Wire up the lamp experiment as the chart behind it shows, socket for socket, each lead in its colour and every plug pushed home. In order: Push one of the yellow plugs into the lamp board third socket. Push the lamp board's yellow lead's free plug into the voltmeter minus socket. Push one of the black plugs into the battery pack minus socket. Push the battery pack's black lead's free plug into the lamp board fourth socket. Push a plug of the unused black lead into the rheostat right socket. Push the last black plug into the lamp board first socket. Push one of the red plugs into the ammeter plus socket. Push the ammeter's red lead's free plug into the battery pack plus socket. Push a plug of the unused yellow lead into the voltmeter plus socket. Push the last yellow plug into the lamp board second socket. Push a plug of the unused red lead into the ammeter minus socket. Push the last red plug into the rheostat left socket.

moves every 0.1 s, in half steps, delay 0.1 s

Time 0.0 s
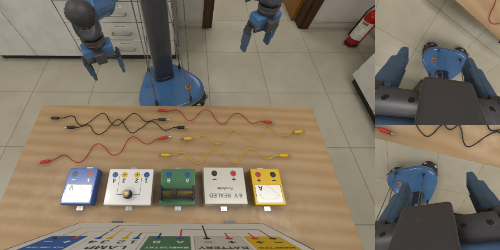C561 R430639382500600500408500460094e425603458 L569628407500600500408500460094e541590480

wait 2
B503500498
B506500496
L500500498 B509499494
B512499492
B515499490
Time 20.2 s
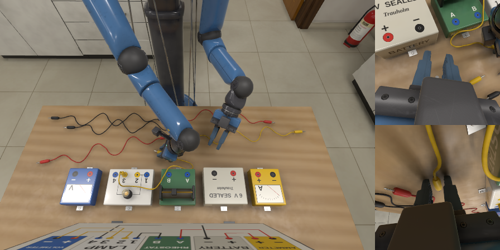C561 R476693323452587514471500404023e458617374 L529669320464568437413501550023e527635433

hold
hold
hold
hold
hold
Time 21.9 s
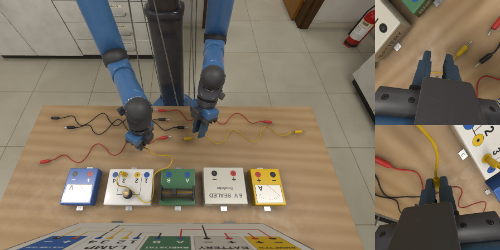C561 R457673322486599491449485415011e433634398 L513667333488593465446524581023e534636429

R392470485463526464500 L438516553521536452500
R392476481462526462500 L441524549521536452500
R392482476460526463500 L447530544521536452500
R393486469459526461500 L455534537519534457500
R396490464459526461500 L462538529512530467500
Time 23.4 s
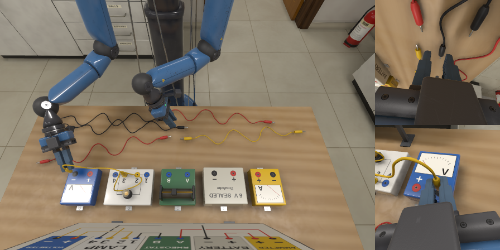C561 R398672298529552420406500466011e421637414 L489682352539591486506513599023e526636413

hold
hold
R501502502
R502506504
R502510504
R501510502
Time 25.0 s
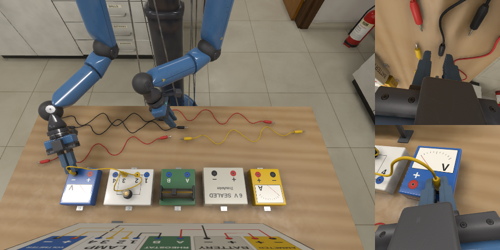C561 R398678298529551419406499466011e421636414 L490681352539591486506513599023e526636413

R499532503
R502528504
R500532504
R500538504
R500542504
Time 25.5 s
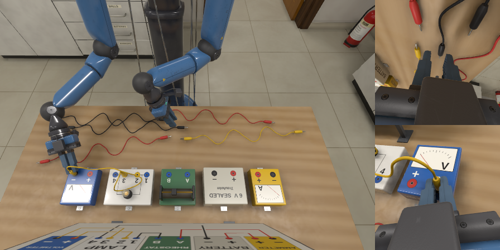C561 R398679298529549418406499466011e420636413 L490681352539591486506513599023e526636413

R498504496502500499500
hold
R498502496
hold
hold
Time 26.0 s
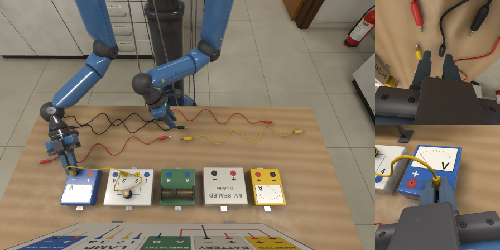C561 R398679298530549418406500465011e421637414 L489682352539591486506513599023e526637413

hold
R497502497501500502512 L515516500505496496500
R496502500 L529532503511492491500
R496502502 L532540504514490487500
R494500507 L525542502514490487500
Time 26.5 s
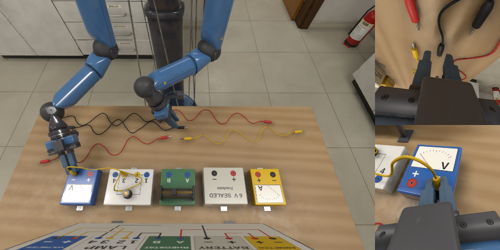C561 R398679298530549418406500465011e421637414 L493685352543590491503508600023e526636412

R488492527 L517534504511494489500
R482480549 L508524503506496493477
R479466563 L503512503
R479456563
R484460548
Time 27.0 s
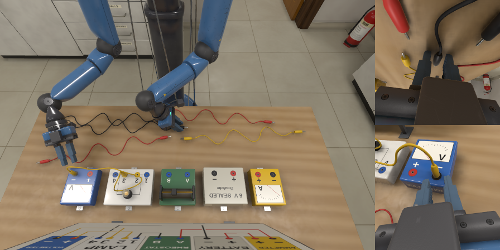C561 R394675307529550418406499466023e424637419 L497693353550587501498500600023e523636409

R489468531
R495482513
hold
hold
hold
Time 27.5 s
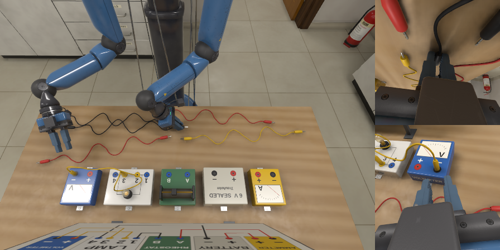C561 R391668315529550418406499466023e427637423 L497693353550587501498500600011e523636409

hold
R511494506508492514500 L503476497492504508500
R523490514516482528500 L504448494486502517500
R538488523522476541500 L512432493479486526500
R549490529527472547500 L522428491476470536500
R558490534528468551500 L532434484477464543500
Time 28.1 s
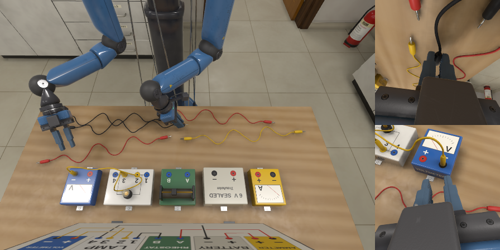C561 R396667318527563427412485454023e428637425 L498683352539592493494510599011e529637415

R563494536529468553500 L539444475475462543500
R567496539531468552500 L542454465471464545500
R567496539531468552500 L542460456468466546500
R565498540531468552500 L544466446468466546500
R565498540529468553500 L548470438468466546500
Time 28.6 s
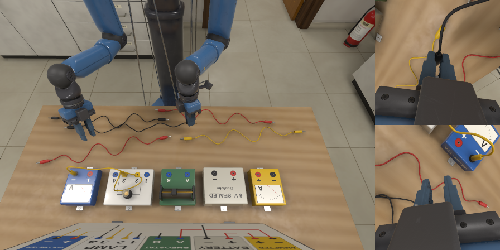C561 R414665328506589455444465425023e426636430 L508668344502597475454523586011e536636429

R561498537529468553500 L547474432467466545500
R555500533530468550500 L546478424467466545500
R547500528529470548500 L543486418466466547500
R541502524525472544500 L541490413466466547500
R534502518520480531500 L536498411467466545500
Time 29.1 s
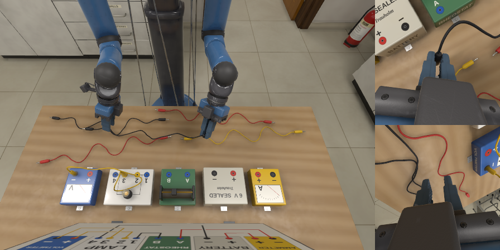C561 R429665339469592476488471405023e422637424 L521662325476578443420518558011e530635436

R526502515513488521500 L530506411468468542500
R515502509507494510500 L521518422478478531500
L513526434489490515500
L504528453496496506500
L496526469
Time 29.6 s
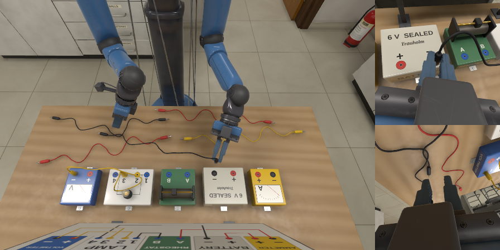C561 R435665342455587481503480402023e424637420 L529664303471553421406500535011e530636427

L494520481
R501500502 L495514489
hold
hold
hold
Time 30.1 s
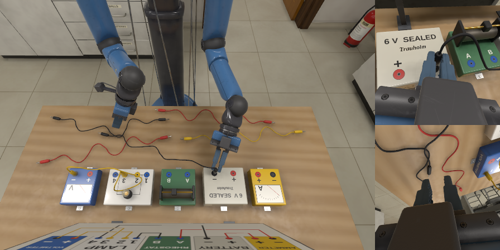C561 R435665342455588481503480402023e424637420 L529669297471553420406500534011e531637423

L500502500
L500504500
L501506502
L501510502
L501512502
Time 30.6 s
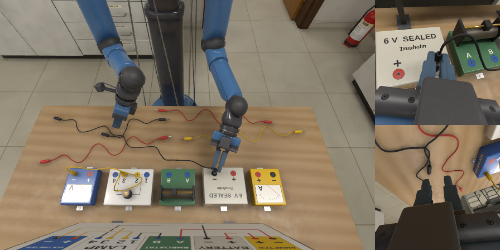C561 R435665342456588481503480402023e424637420 L529670297471553420406500534011e531637423

L500510500
L500510500
L499510503
L499512503
L499516503
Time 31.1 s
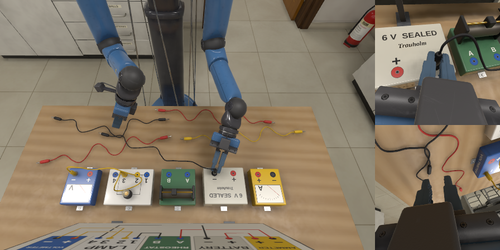C561 R435665342456588481503480402023e424637420 L529672297471552420406500534011e531637423

L499516503
L500516504
L500520504
L500522504
L500526504
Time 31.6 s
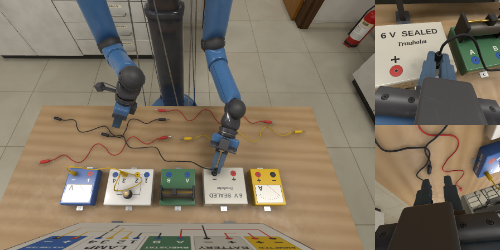C561 R435665342456588481503480402023e424637420 L529674298471551419406500534011e531637423

L500526504
L500528504
L500532504
L500538504
L500542504
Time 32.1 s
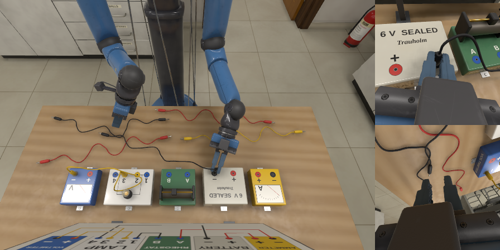C561 R435665343456588481503480402023e424637420 L529675298471549418406501534011e531637423

L502504495502500499500
hold
hold
hold
hold
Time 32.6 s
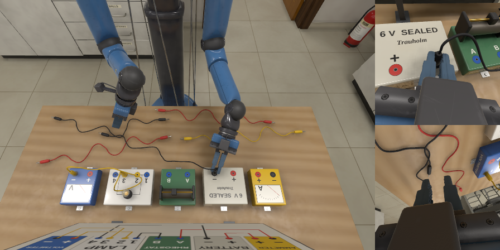C561 R435665342456588481503480402023e424637420 L529675298470549418406500535011e530637423

hold
R476516495502512506500 L503502497500500500512
R452532494507524510500 L502502499
R446552495513530510500 L503502501
R451566497517532510500 L505500507
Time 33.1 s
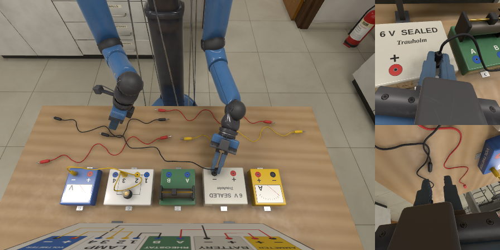C561 R430668342451586487494482402023e424637419 L529675298470549418406500535011e531637423

R465558500517524510500 L512490528
R479542502514514507500 L519480549
R491522504508506503500 L523466560
R496504502502502499500 L522456562
L517460549
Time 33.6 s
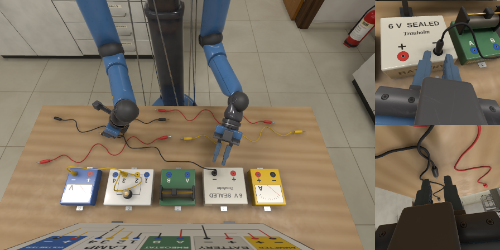C561 R421682341444582509477495403023e427636411 L533671307470550418406500534023e528636431

R500500500 L512468532
L505482513
R502500499
hold
L500500500
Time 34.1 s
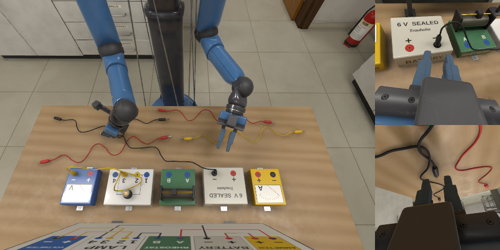C561 R421682341445583509476495403023e427636411 L536664315470549418406500534023e524634437

R496502502
R483512505505504502500
R468524512510508502500
R467536510508508503500
R473542509505504502500
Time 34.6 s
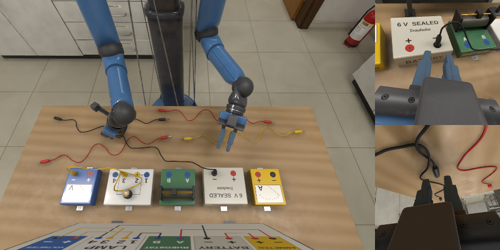C561 R418684342444582514473498404023e427636411 L536664315470549418406500534023e524634437

R483536507
R491524504
R496512502
R496506502500500500476
hold
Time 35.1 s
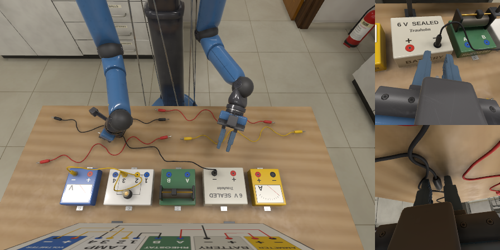C561 R414692344443581517472500404023e426636411 L536664315470549418406500534023e524634437

hold
hold
hold
hold
hold
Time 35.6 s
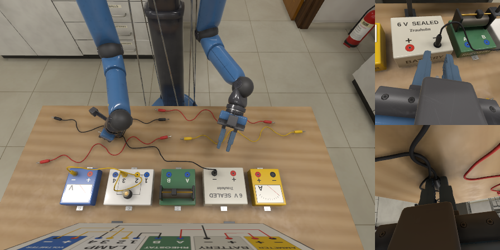C561 R414692344444581517471501404011e426636411 L536664315470549418406500534023e524634437

hold
R499478498497500499500 L497500503513490510500
R504448498493502494500 L496498510526478519500
R512434497481512482500 L491496515534470524500
R518432492470520469500 L488498518540468528500
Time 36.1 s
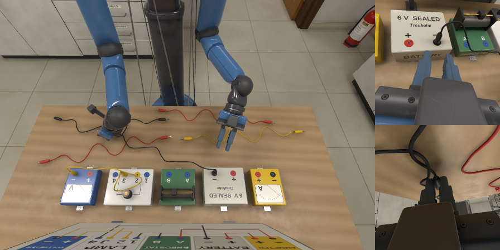C561 R414687344446582516471499404011e426637412 L535664316473555421404490526023e525634438

R522442486462524462500 L487500521544464531500
R526452478460524456500 L486502523545462533500
R527460471458526457500 L482504525545462535500
R528468464458526457500 L480504524545464535500
R528474458458526457500 L476506525546464532500
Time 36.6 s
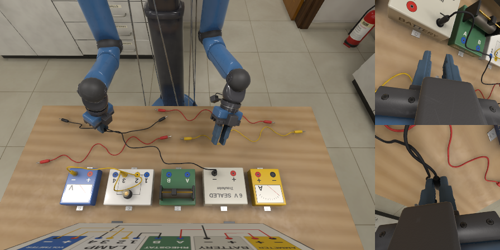C561 R420671339481598492447482417011e424637420 L531665322477576440410459483023e528635434

R525476452458526457500 L477506527546462532500
R525482446457524455500 L476508530545462535500
R525488441455524456500 L475512528545464535500
R523492436456526458500 L475514528546464532500
R520498430458526457500 L474514526546464532500
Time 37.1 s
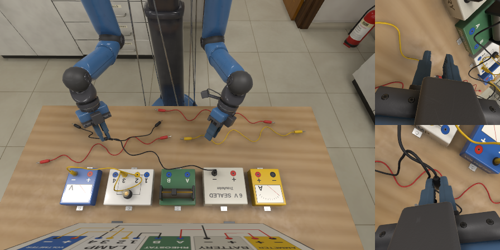C561 R428666325515588454421482441011e425636429 L525667329466588466441452435023e530636425

R520508429458524457500 L476518525545464533500
R517514428459524459500 L476520525545462533500
R513524434470518471500 L477522523545462533500
R511534443483510486500 L478526520545464533500
R512534456493504494500 L479530518541468530500
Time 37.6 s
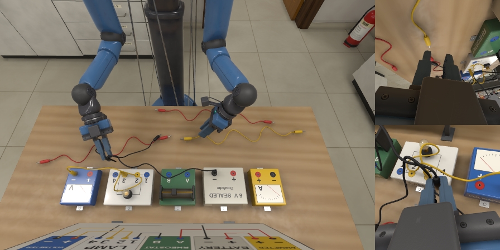C561 R433668306528557423406499465011e425636431 L518672336446583488483475405023e531637420

R510530472 L482534514534472524500
R506522482 L489536509522482515500
R504516490 L492534508509492507500
L496520506
hold
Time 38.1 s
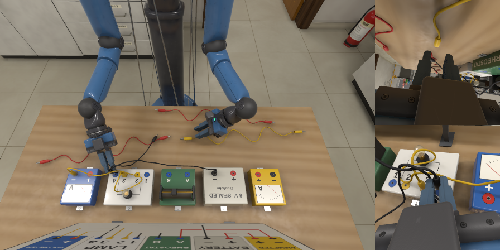C561 R435675298528553420406500466011e424637424 L513682340432573496506500400023e531637419

hold
hold
hold
hold
L500500500
